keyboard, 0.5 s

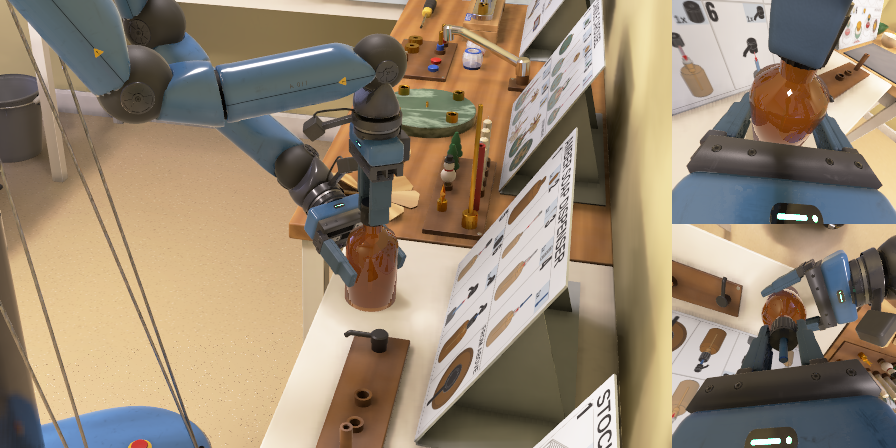R 63 673 1190, 0 100 0, -30 0 95, 36. L 66 769 1185, 53 34 -78, -83 0 -56, 80. Base. Camera 831, 1 51 86, 100 -1 0

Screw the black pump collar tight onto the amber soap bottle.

R> e50 x6 L> x10
